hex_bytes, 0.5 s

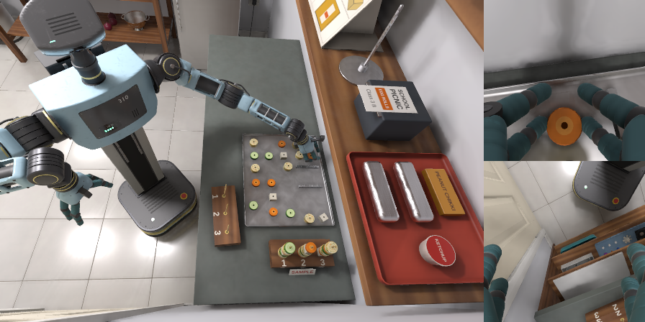R -398 754 262, 0 100 0, 41 0 91, 112, tips 19 -66 131, 19 66 131, -19 66 131, -19 -66 131. L 430 996 604, 63 77 -8, -13 0 -99, 23, tips 19 20 130, 19 -19 130, -19 -23 131, -19 24 131. Base. Camera 1027, 7 87 48, 100 -8 0

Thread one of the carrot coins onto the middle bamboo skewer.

8008008008008008000008008008008008008008008008008008008009378256477EA809813D0D800800800800800800800800800800800800800800800
